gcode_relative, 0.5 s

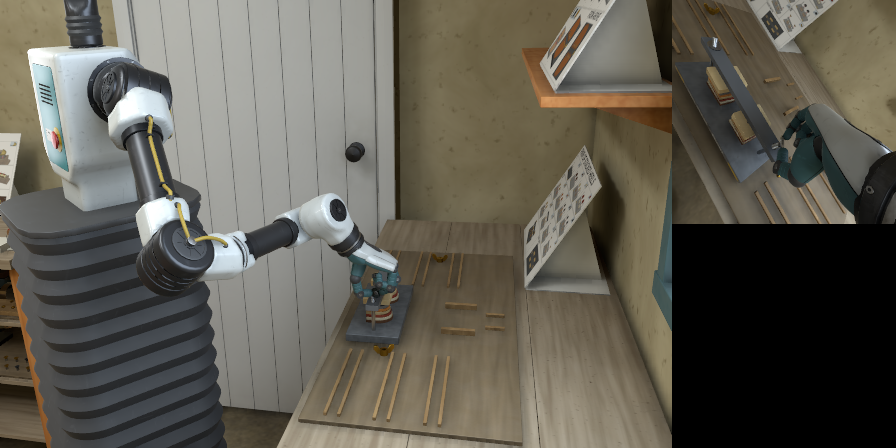R 363 -414 904, 0 0 -100, 94 -34 0, 6, tips 17 31 105, 18 61 108, 7 44 67, -10 41 60, -21 40 54. Base. Camera -416 -1361 1486, 55 77 -32, 80 -60 -4

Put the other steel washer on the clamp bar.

G91 G1 X0.6 Y-0.1 Z-8.7 A0.0 B0.0 C0.0 S0.0
M100 (thumb) -0.1 3.1 1.4
M100 (index) 0.3 -3.1 0.8
M100 (middle) 0.0 -0.2 8.2
M100 (ring) 0.2 -1.3 6.2
M100 (little) -0.3 -1.4 6.5
